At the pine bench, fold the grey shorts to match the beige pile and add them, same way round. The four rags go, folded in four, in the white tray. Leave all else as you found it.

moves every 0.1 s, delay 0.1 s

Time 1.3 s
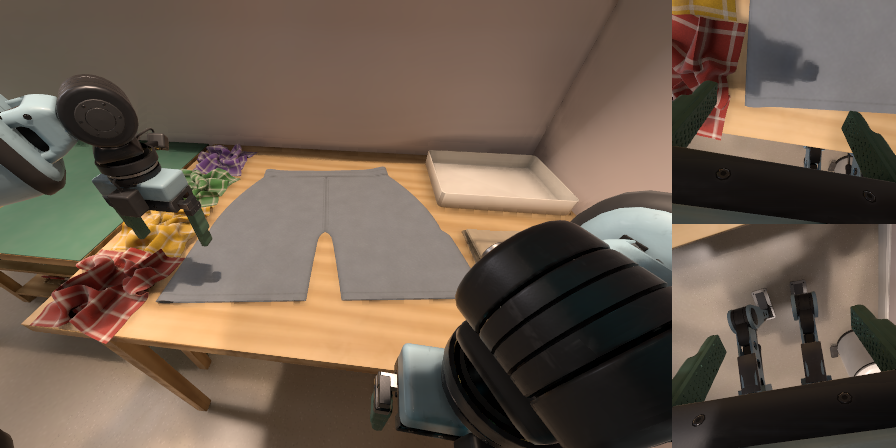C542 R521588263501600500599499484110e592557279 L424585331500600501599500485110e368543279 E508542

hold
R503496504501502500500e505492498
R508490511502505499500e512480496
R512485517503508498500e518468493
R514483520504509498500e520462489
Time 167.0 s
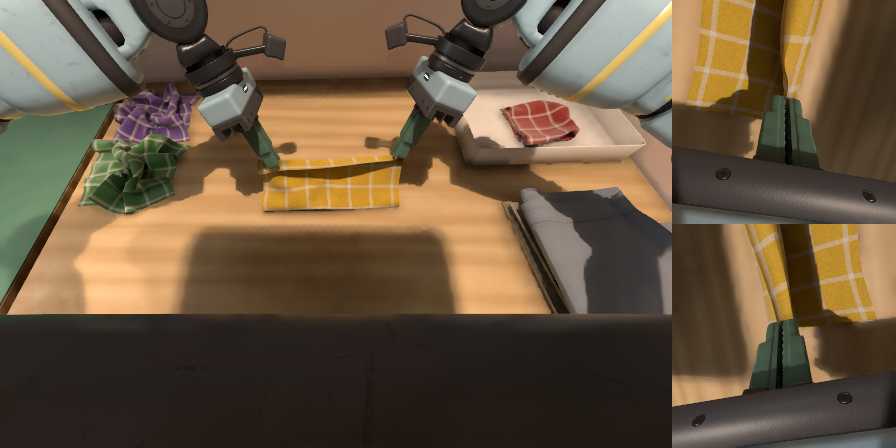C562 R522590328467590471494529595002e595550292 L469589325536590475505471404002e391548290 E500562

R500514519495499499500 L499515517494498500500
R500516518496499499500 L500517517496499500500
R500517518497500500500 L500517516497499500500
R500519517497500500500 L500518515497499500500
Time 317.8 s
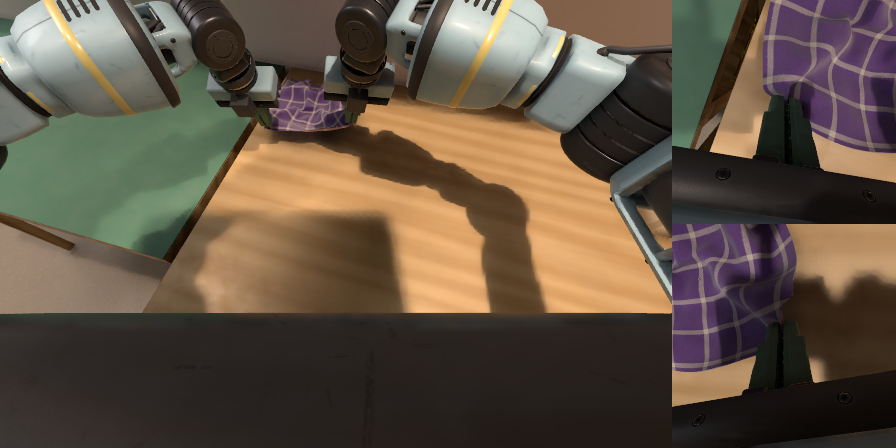C562 R504596359495595531600507496003e571547300 L458598362508595532600494492002e396545293 E500562

R506473486491498504500 L504470486491500497500
R506472485491498504500 L504471484490499497500
R506473484491499503500 L504471483490499497500
R506473484491499503500 L504472483490500497500
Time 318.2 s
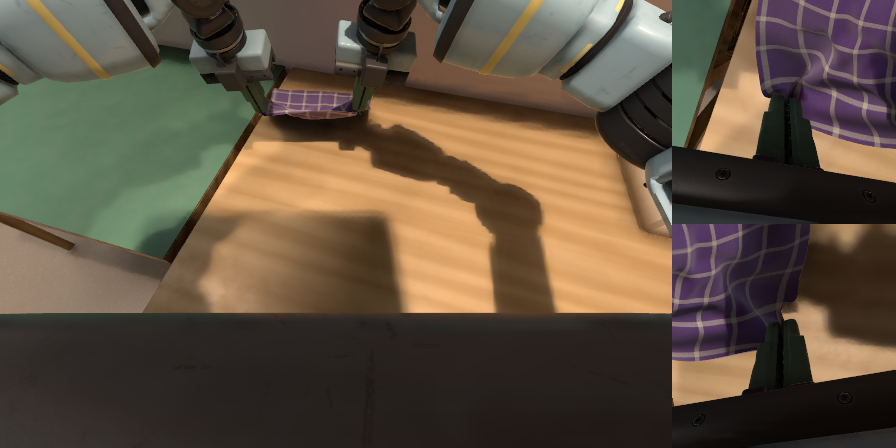C562 R507583352487598517599513497003e576541299 L459583355513598517599488494002e397538293 E500562

R505474484491499504500 L504472482490500497500
R506474483490499504500 L504473481490499497500
R506474482490498503500 L504473481490499497500e501488499
R507474482491498503500 L505473481490500497500e502487499
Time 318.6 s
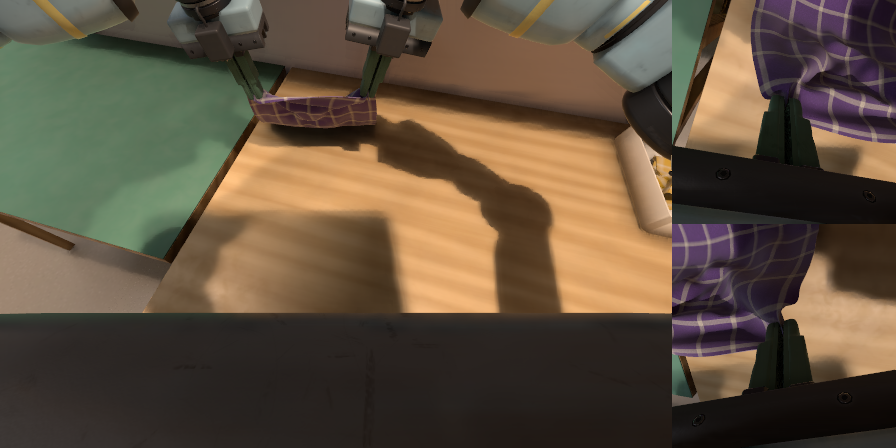C562 R509571345482598503598518496003e579537298 L461571347518598503598482497002e397533293 E500562

R507474481491499503500 L505474480490500497500e502488500
R507474481491499503500 L505473479491499497500
R507476480491499503500e507489497 L505474479491499498500
R508475480492500502500e511481495 L506474479491499499500
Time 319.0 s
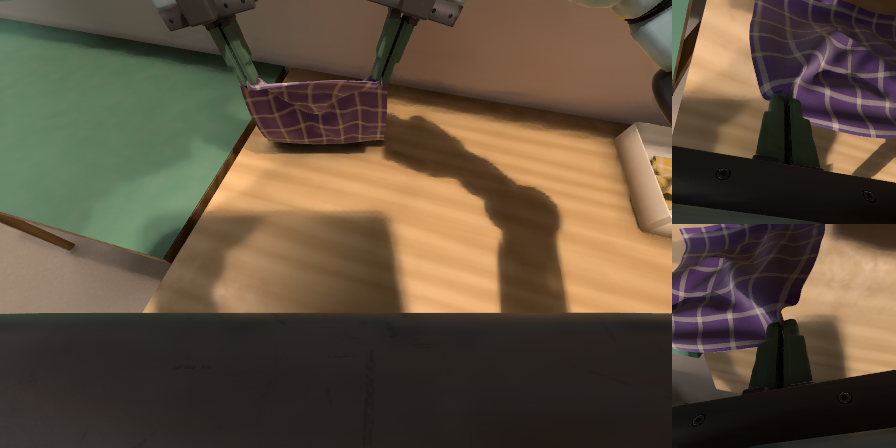C562 R511561338478597491597522496003e580535298 L463561339522597492598478500002e398529293 E500562

R508475479492500502500e511479493 L506475478491499499500e504496501
R508476478492500502500e512480492 L506476477492499498500e501493499
R508477478492500502500e510484493 L506477477492499498500e499487497
R509478478492500501500e510485493 L506477477492499498500e499482495
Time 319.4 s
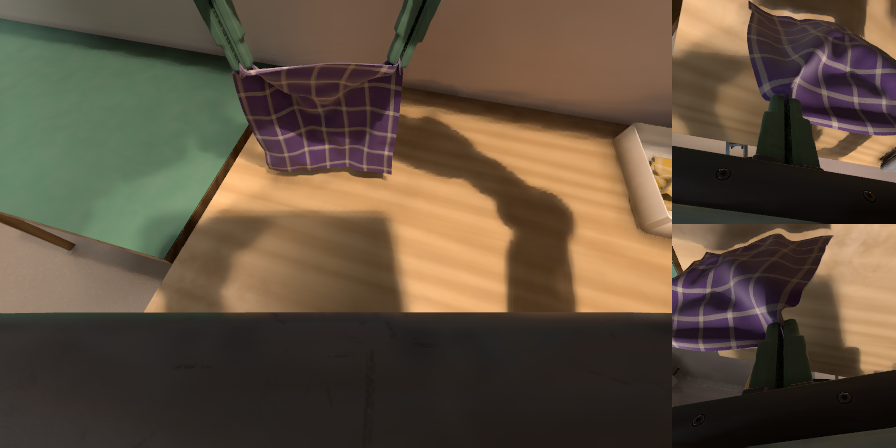C562 R515550327474594479597525492003e586525294 L466549328525594479597475505002e399524293 E500562

R509477478492500501500e510483492 L507476477492499498500e501482496
R509478477492500502500e510488492 L507477476491499499500e502487498
R509478476492500502500e510494494 L507478475491499499500
R509480478493499502500e508494495 L507479477492500498500
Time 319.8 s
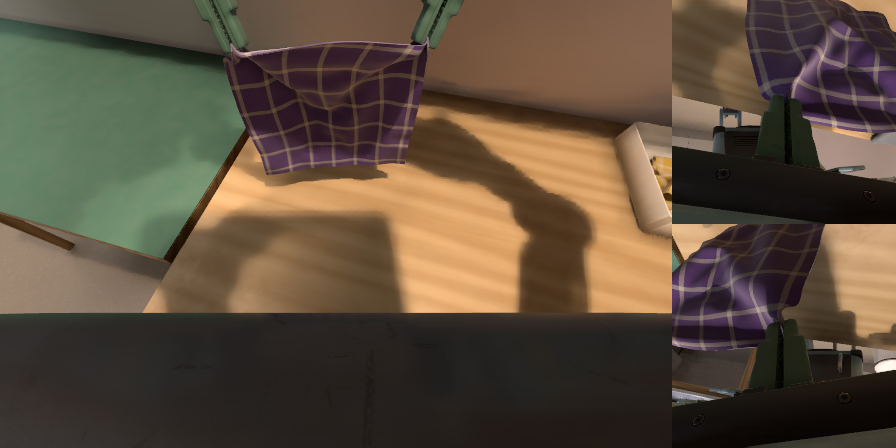C562 R518540318471590468596527489003e591520291 L470539318528590467596474509002e400519291 E500562

R506488486495499501500 L504487486
L501496495498500500500
hold
hold
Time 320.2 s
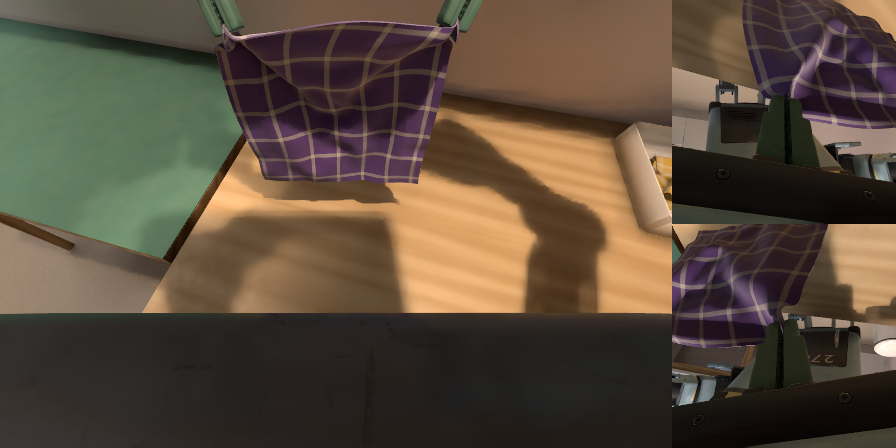C562 R520535313470588463595528488003e592519290 L471534313529588462596473511002e400517291 E500562

hold
hold
hold
B500499499
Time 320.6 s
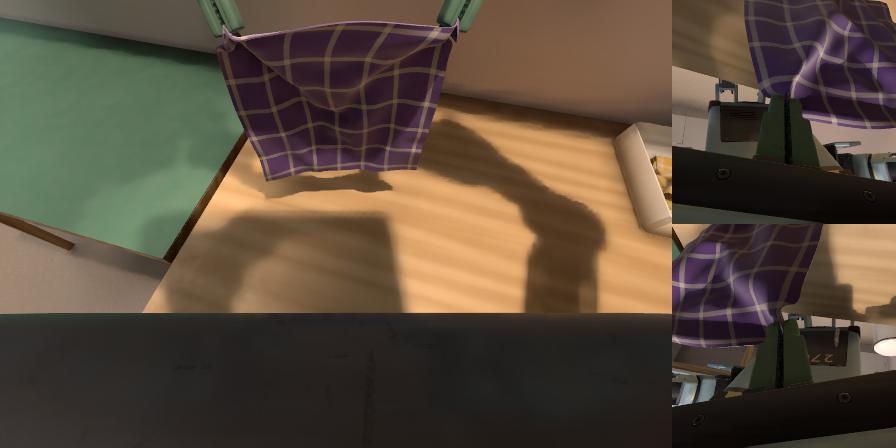C562 R520535313470588463595528488003e592519290 L471534313529588462596473511002e400517291 E500562

B499495494
B498488486
B496482478
B495476471
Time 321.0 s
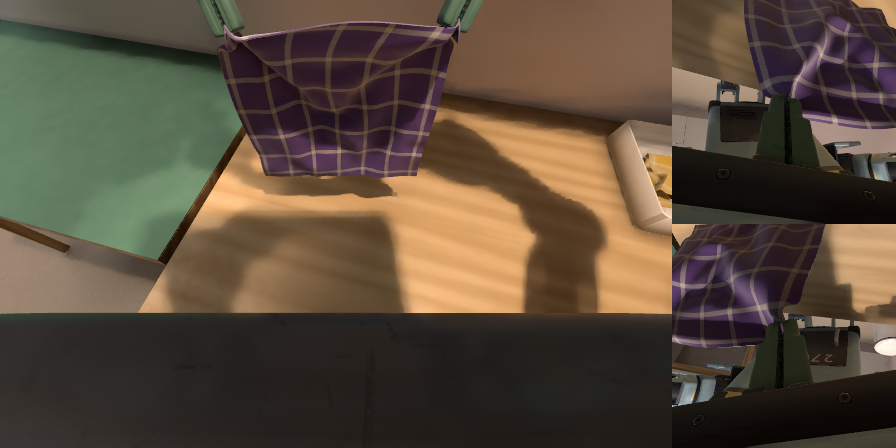C562 R520535313470588463595527488003e595519289 L472534313530588462595472511002e403518292 E500562

B494471465
B494468462
B493466460
B493466459
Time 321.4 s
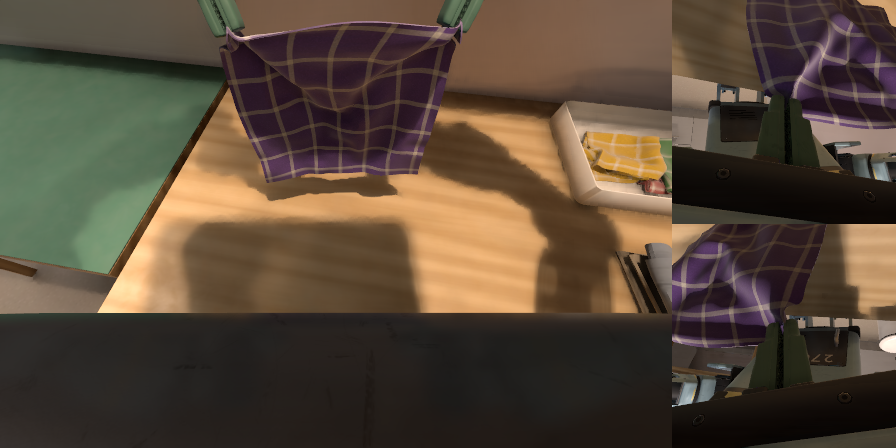C562 R520535313470588463595528488003e596519288 L472534313529588462596473511002e403517292 E500562

B493467460
B493470463
B494474467
B496479473
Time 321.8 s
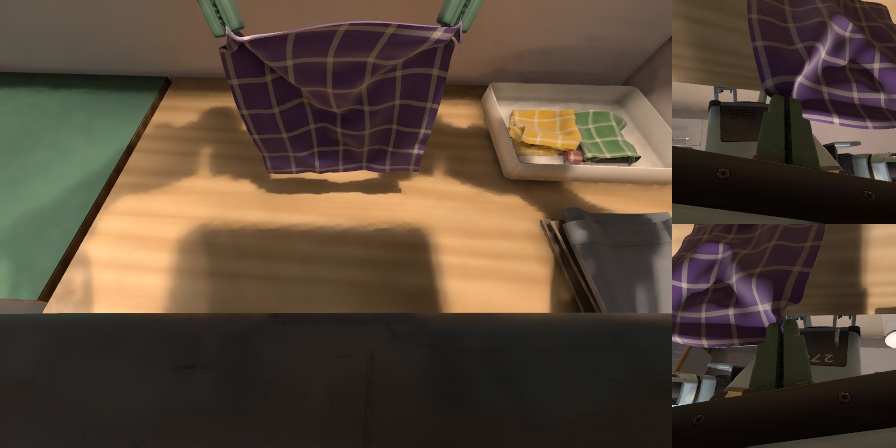C562 R520535313470588463595528488003e594519289 L471534313529588462596473511002e402517292 E500562

B497484481
B498491489
hold
hold
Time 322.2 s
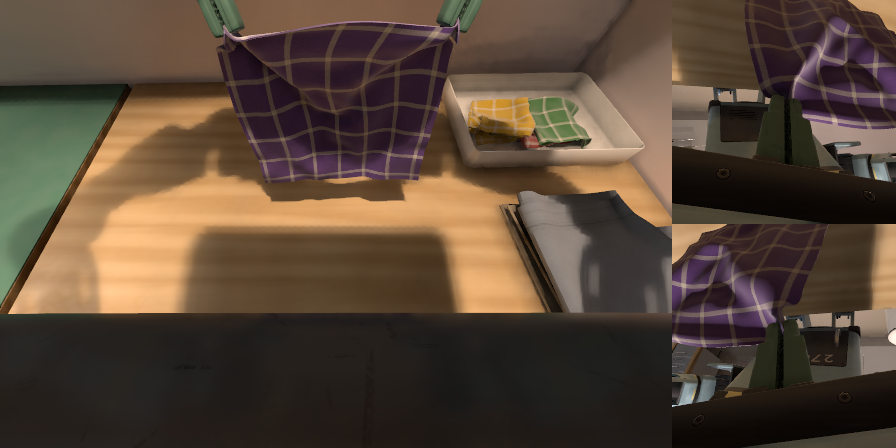C562 R520535313470588463595528488003e592519290 L471534313529588462596473511002e399517291 E500562

hold
hold
hold
hold
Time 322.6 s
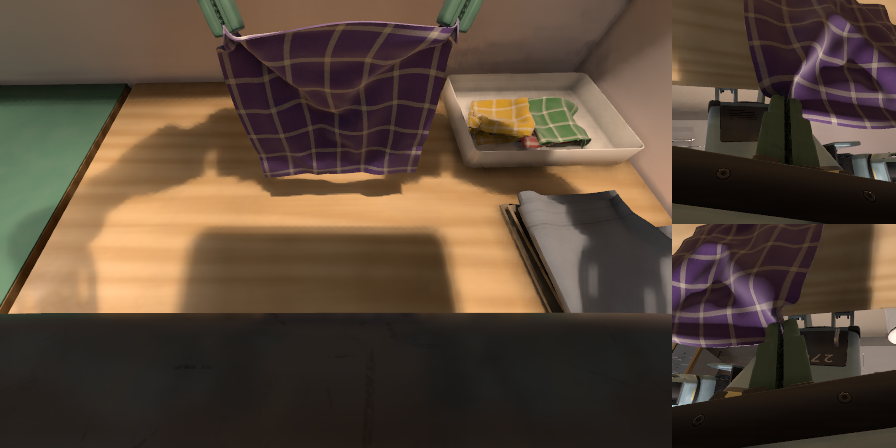C562 R520535313470588463595528488003e592519290 L471534313530588462596473511002e400517291 E500562

hold
R500500500500500500500 L500500500500500500500
L500500500
hold
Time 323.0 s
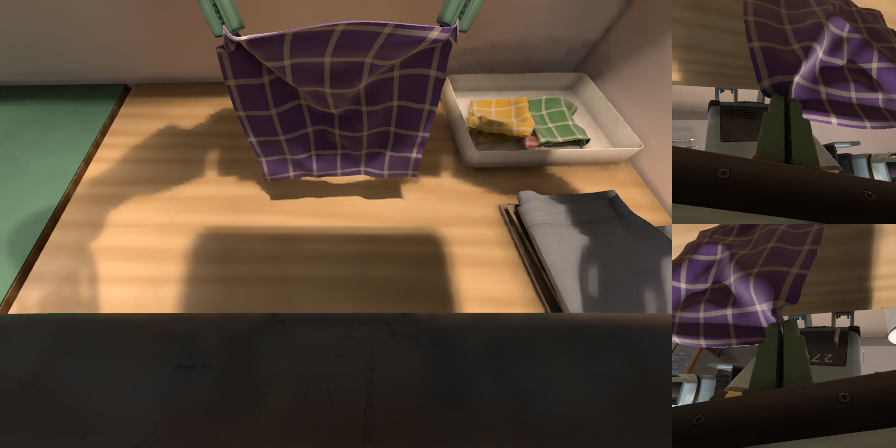C562 R520535313470588463595528488003e592519290 L472534313530588462595473511002e400517291 E500562

hold
hold
hold
hold
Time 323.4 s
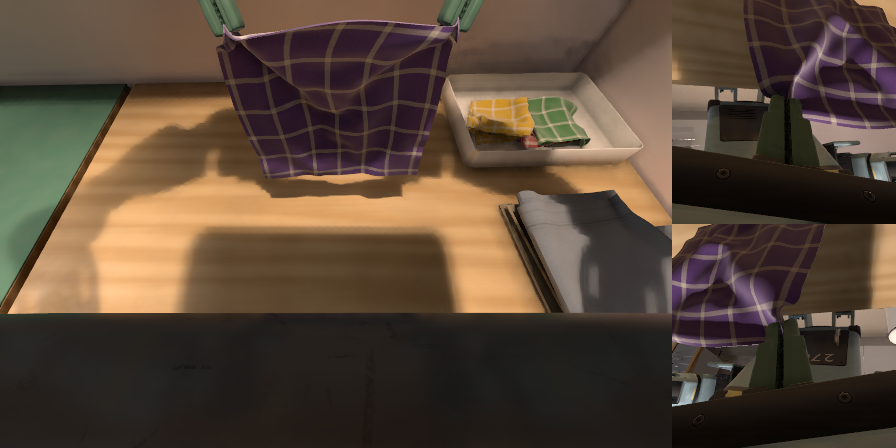C562 R520535312470588463595528488003e592519290 L472534313530588462595473511002e400517291 E500562

hold
hold
hold
hold
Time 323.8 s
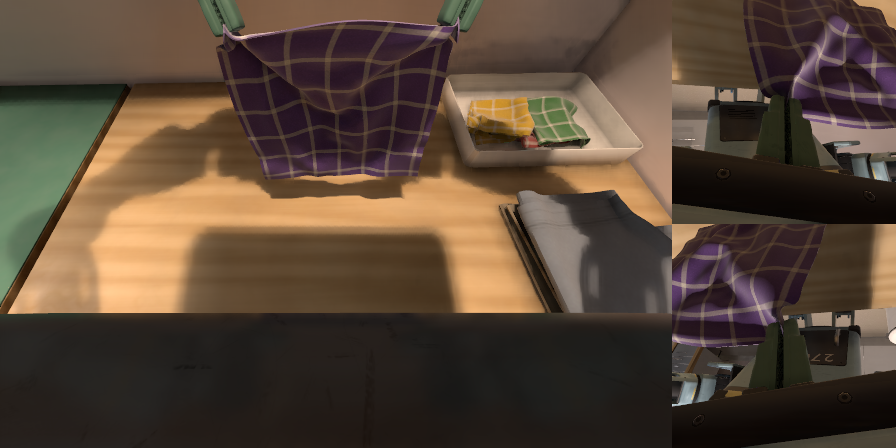C562 R520535312470588463595528488003e592519290 L472534313530588462595473511002e400517291 E500562

hold
R500502499 L499502499
R501509492 L498509492
R502516485499500499500 L498516485499500500500
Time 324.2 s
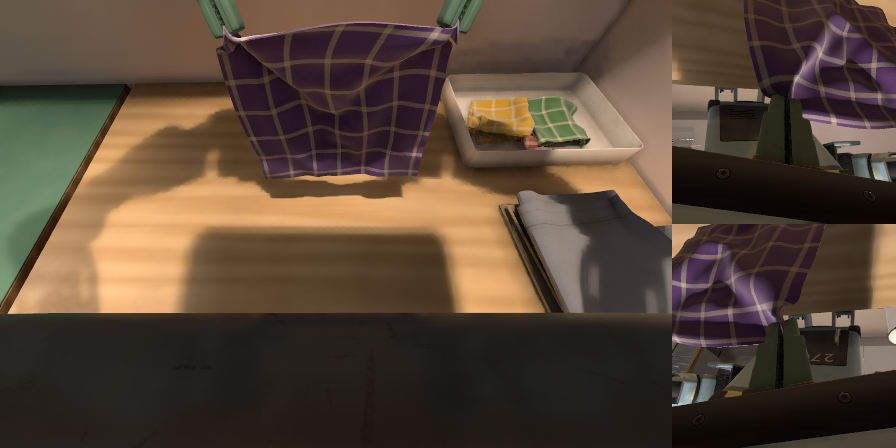C562 R520536311470588463595528488003e593520290 L471535311530588462596473511002e399518291 E500562

R502520482498500499500 L497520482
R502521483498500500500 L496521483498501500500
R502523485498500500500 L496523485
R503524487498500499500 L497525487498500501500
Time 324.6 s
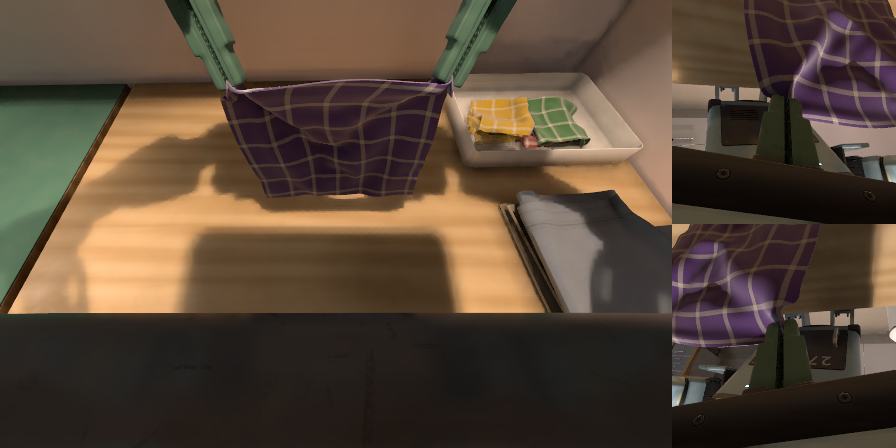C562 R520544304469587461595528487003e598524289 L471542305530587460595472512002e394522290 E500562

R503526491 L497527491
R503527497 L496528497
R502527505501500499500e505510499 L497527504502501501500e495510499
R502526512503500499500e502508500 L497526511503501501500e496507499
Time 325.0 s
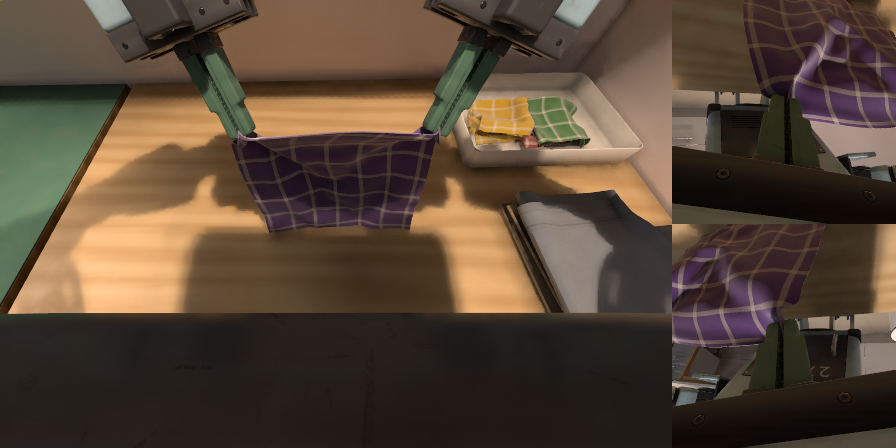C562 R521556302470587460595527487003e602531288 L471555302530586460595472512002e390529289 E500562

R503524517504500499500e500509501 L497524517504501501500
R503522520504500499500e497508503 L497523520504500501500
R502520522503500499500e496506503 L497521521504500501500
R502519523503500499500 L497520523504500501500
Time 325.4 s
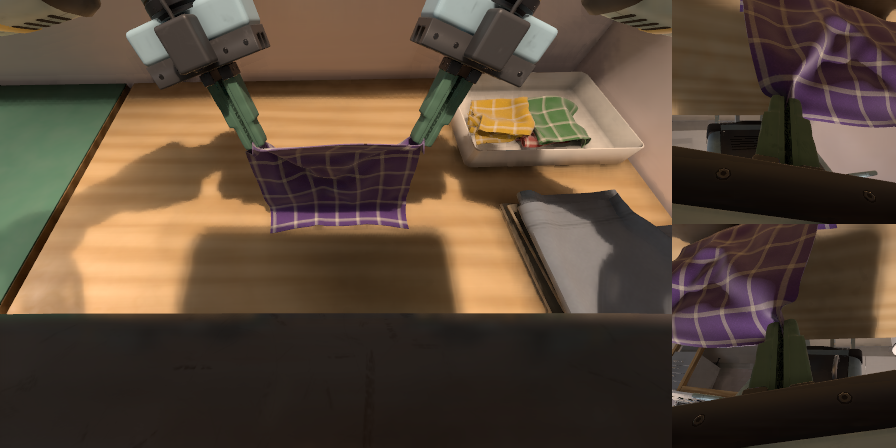C562 R521563308469588464595528487003e602533288 L471562308530588463595472511002e390531289 E500562

R502518523504499499500 L497519524504501501500
R503519524503499499500 L498520524503501501500
R503517525503500499500 L498518524504500501500
R503517524504500499500 L497517524504500501500
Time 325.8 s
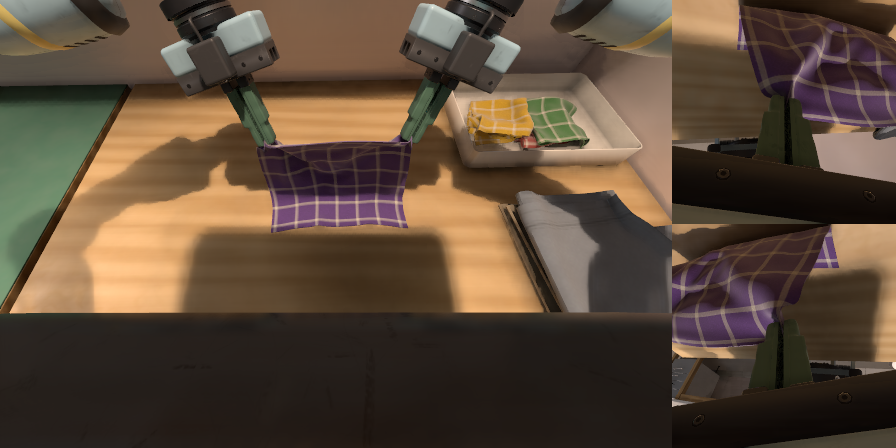C562 R521571318469590468595528489003e599537290 L471570318530589467595471509002e393535291 E500562

R502517524504500499500 L497517524504500501500
R502517524504500499500 L497518525504500501500
R502518525505500499500 L497519525505500502500
R503518525506500499500 L497519525506500502500
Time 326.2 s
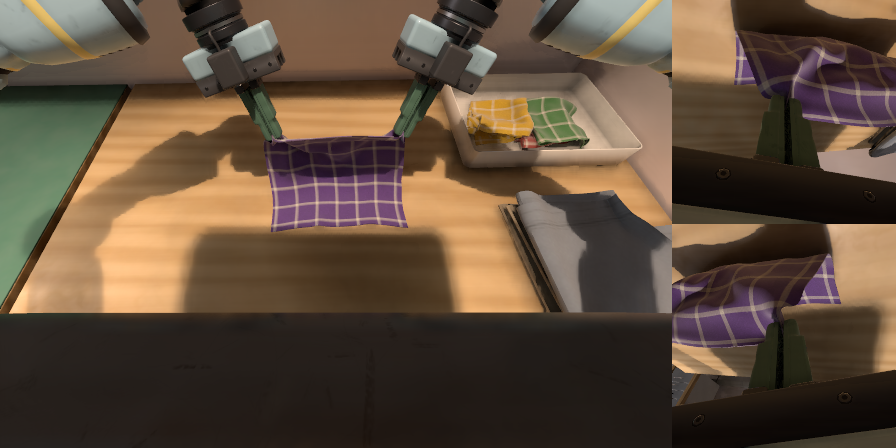C562 R521578328470591472595529490003e595539292 L471577328531591472595470508002e396538293 E500562

R503517525506500499500 L497518525506500501500
R502517525506500499500 L498518525506501501500
R502517526506500499500e490502505 L497517525506501501500
R503517526505500499500e491501504 L497517526506500501500e510502504
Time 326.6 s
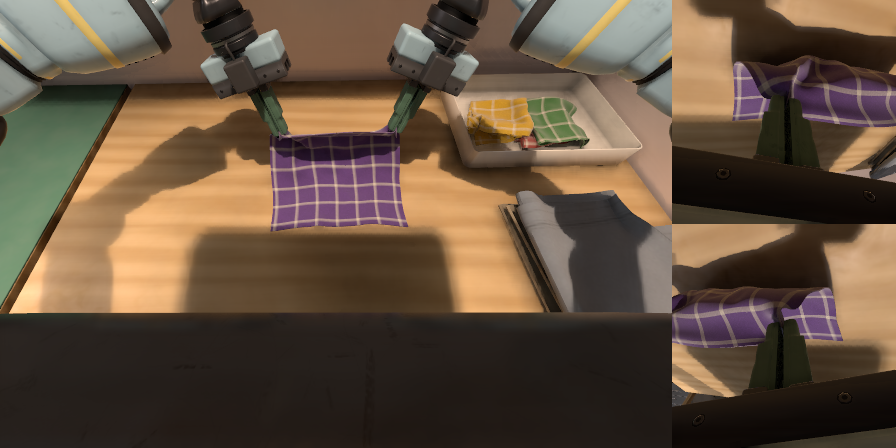C562 R521585338469593480595530493003e592542294 L471584338530593479595470505002e400541295 E500562

R503515526506500499500 L497516526506500501500
R503515526506500499500 L497515527506500501500
R503515526506500499500 L497515527506500501500
R502514525505500499500 L497514525506500501500
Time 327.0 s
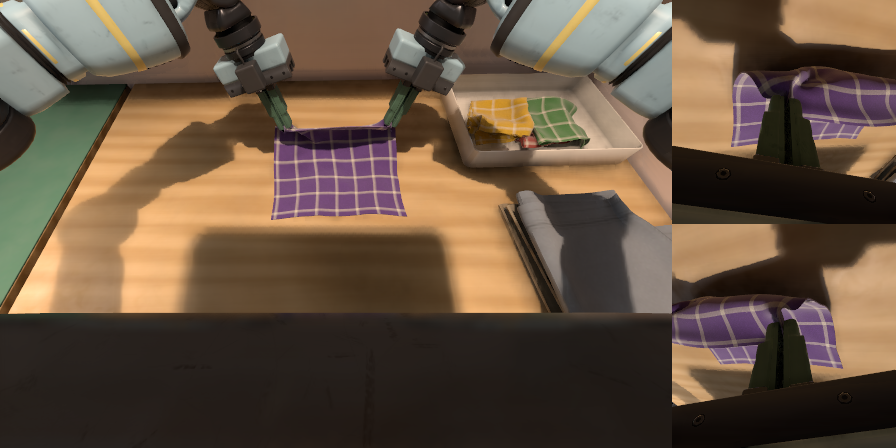C562 R521592350469594487595530495003e586544296 L471591350531594486595470503002e407543297 E500562

R502509517504500499500 L497509516
L497504507
hold
hold
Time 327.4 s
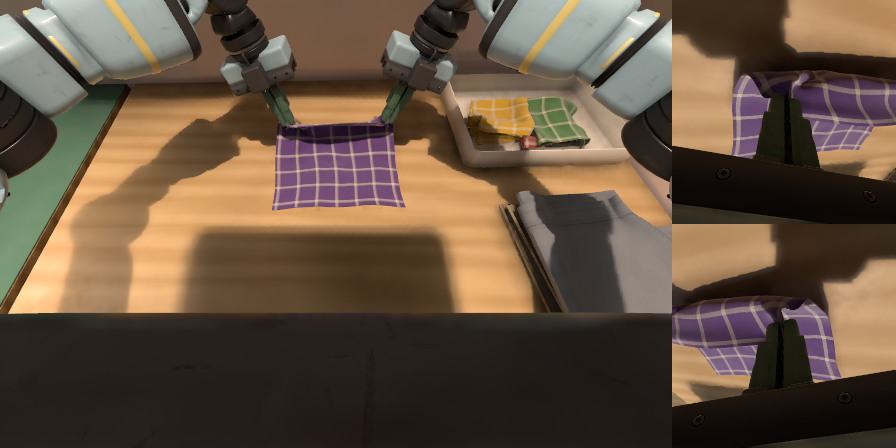C562 R521594354469595491595530496003e584545297 L471593354531595489595470502002e409544298 E500562

L497502501501500501500
R503500500 L497500500502500501500
R502492496504499499500 L498493495505499501500
R502485491508499499500 L499486489508498501500
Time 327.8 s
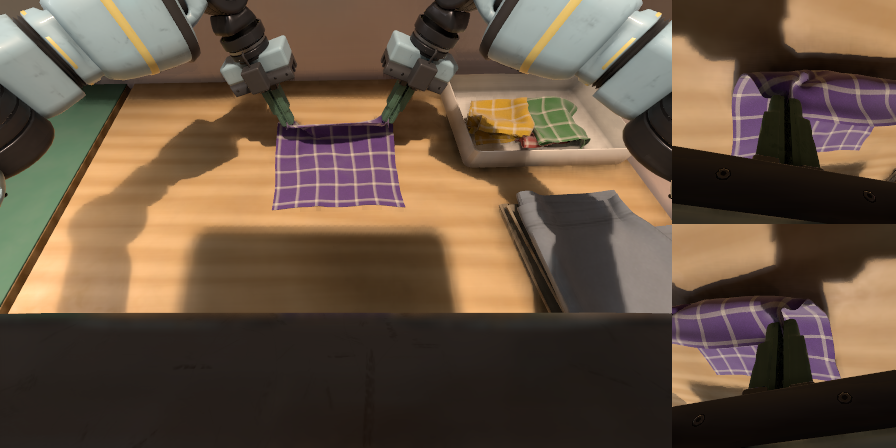C562 R521593353470595491595530497003e584545297 L471592354530595491595470502002e408544298 E500562

R502489485510499499500 L499489483509499501500
R502498481510499499500 L499497479509499501500e475493490
R502505478508499499500 L499505477508499501500
R502509477507499499500e522500489 L499508476507500501500
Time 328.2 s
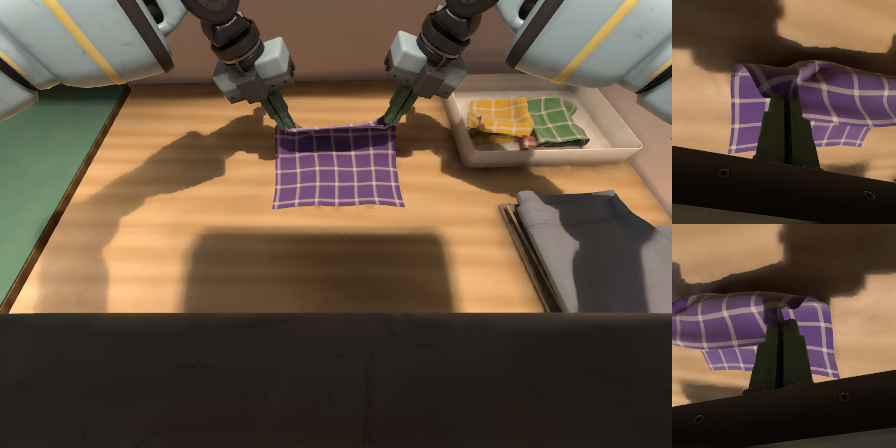C562 R521590345470595505595530503003e596543292 L472589345530595506596470500002e396541293 E500562

R503511477506499500500 L498511476506500500500
R503511477506500500500 L498512476506500500500
R502512476505500500500 L499513475505500500500
R502513476504500499500 L499514475504500501500
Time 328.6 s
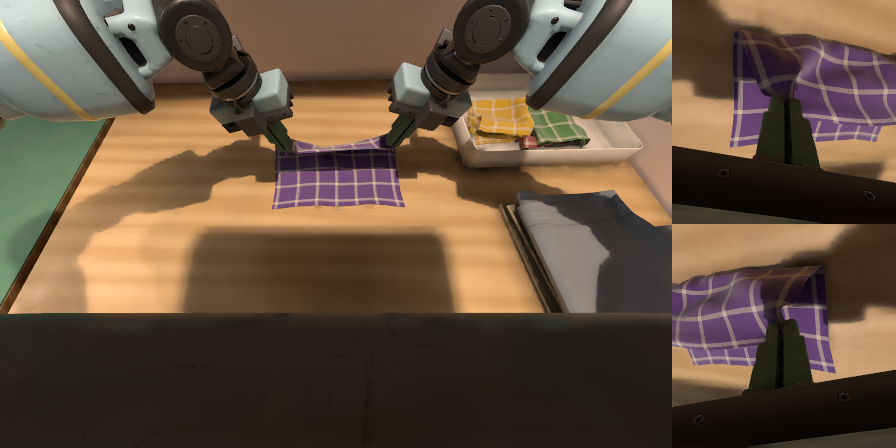C562 R521594335470594513595530506003e604545287 L472593334530594514595470498002e389543289 E500562

R502515477 L499514476503500501500e489502493
R502516477502500499500 L498515477502500501500
R503516478502499500500 L499516477502500501500
R503517478502499500500 L499517477502500500500
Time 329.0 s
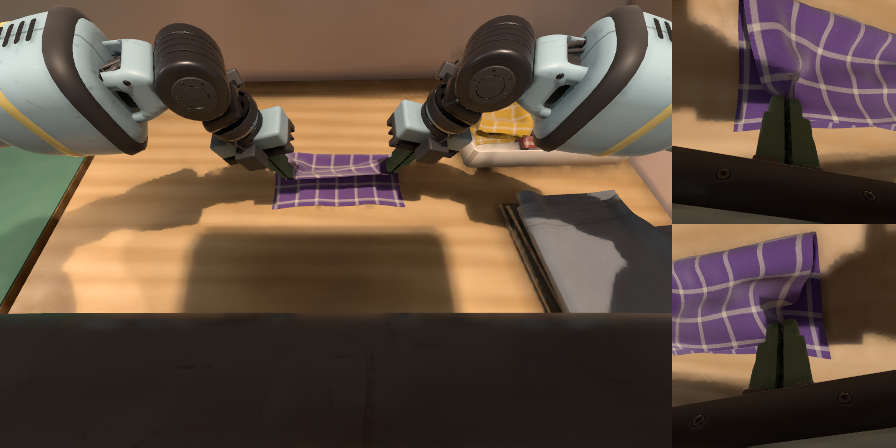C562 R522600326470594516595529507003e607547285 L472599325529594517596471497002e385544287 E500562

R503518479502500499500e508505493 L499518478502500500500
R502517481e508504494 L498517480
R502511488501500499500 L498511487501501501500
hold
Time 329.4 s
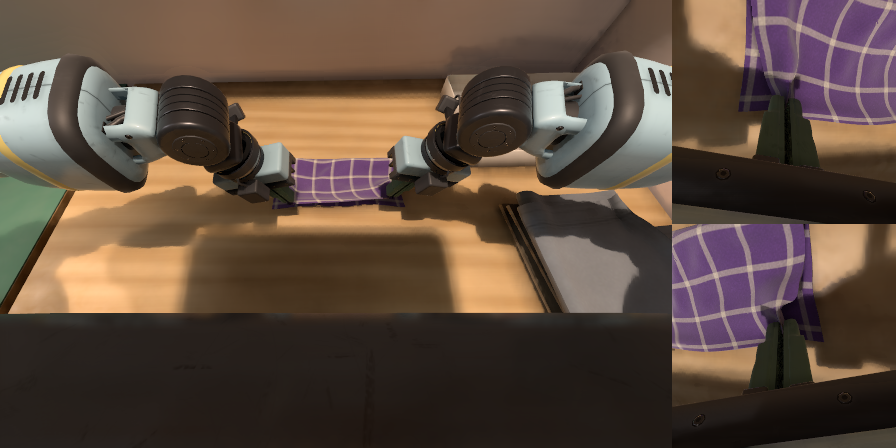C562 R522606318470594518595530508003e611549282 L472605317530593519595470497002e383548285 E500562

hold
L498502500
R502501500500500498514 L498502500500499502514
R503501500500502491500 L496501500500498509500
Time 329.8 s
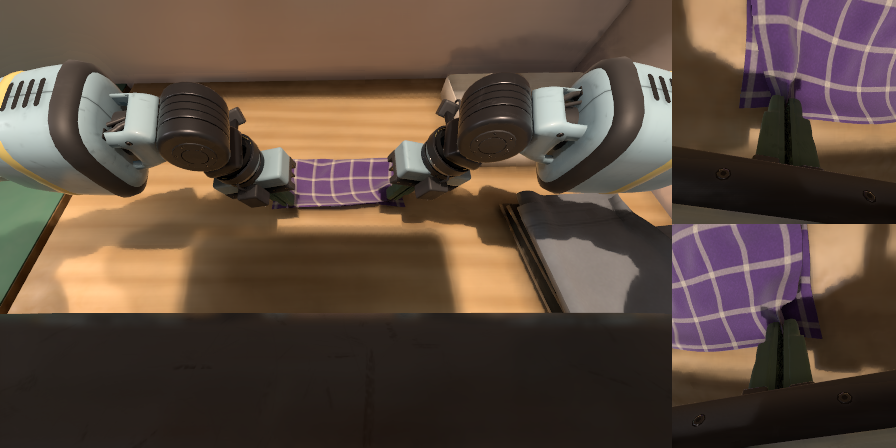C562 R522606317470594518596529508005e611550281 L472606316529594519596471497010e383548285 E500562

R504500501501503485528 L495500500500498516523
R505498501501503483500 L494498501500497517500e524484516
R506497500500503486500 L494496501500497514500
R504498499500501492500 L496497500500498508500
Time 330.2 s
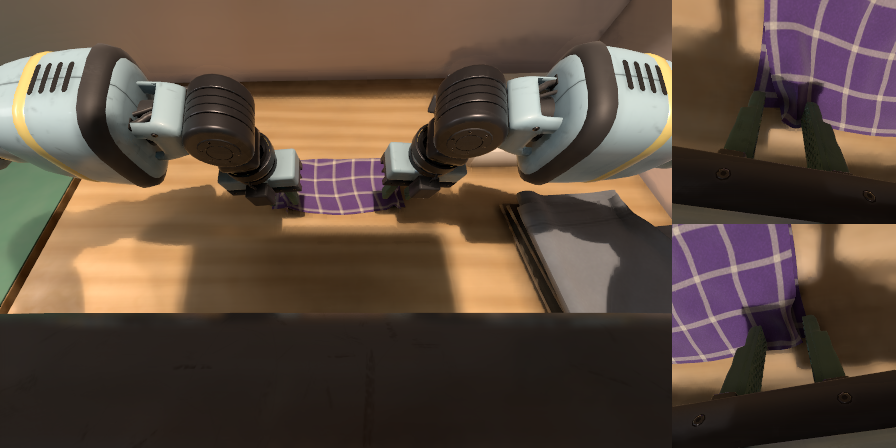C562 R525606318492598520600507503033e603546287 L470605316507598520600492501033e391543290 E500562

R501498499500500497500 L498497499500500503500
R500489500 L499485500
R501479500 L499471500500500500507
R501474499 L496465500500500501500
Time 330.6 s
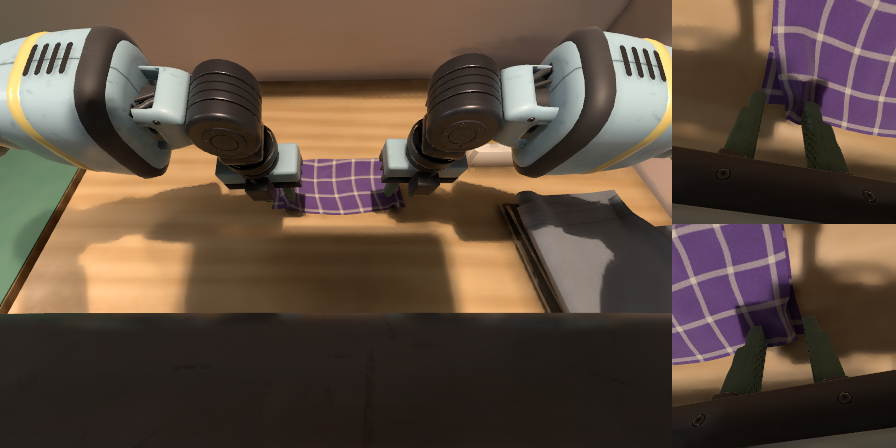C562 R525603317495598520600505503033e603544288 L469600316505598520600495501033e392541291 E500562

R500475499500500500505 L490467499500500502517
R494477502502500499500e494485503 L481472499500500502500e485483491
R487481504503500498504e488484507 L473478499500500502510e478486486
R481485506503501498500 L468482499e476491483
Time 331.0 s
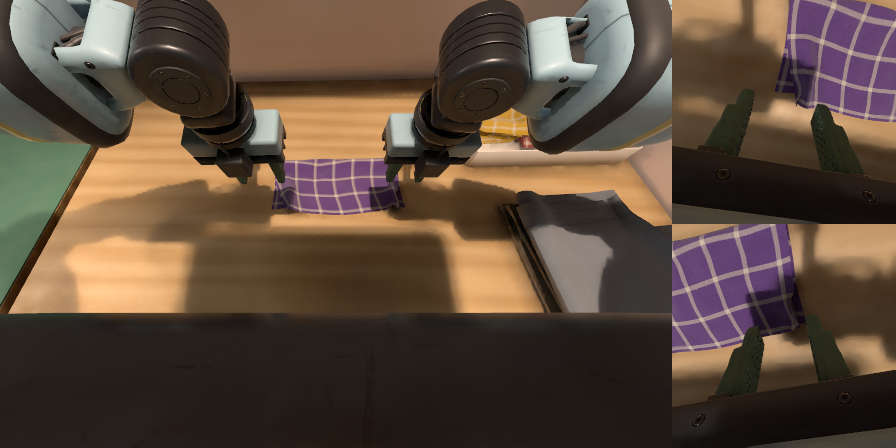C562 R523591318496597522600504503042e600537289 L462586316502598520600498501061e386533287 E500562

R478489507503501498504 L466484498499500502512e475492480
R477492507503500499500 L466485497
R476493507503500499504 L467484496500500501513
R476495507503500499500 L468485495500501501500
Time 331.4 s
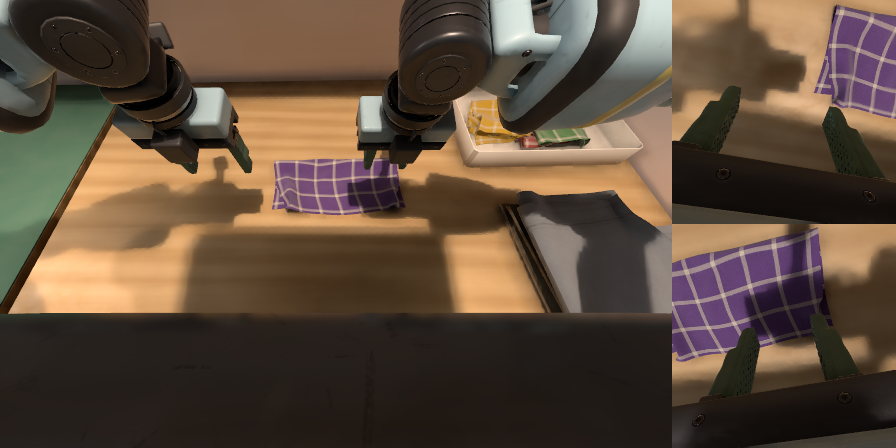C562 R514588321498597526600501503050e593535293 L449580315501598520600499501080e378530280 E500562

R475497508503500499505 L467485494500501501512
R476501508 L468487491
R476505507501501500505 L468487490500500500512
R477509507 L468488489500501500500
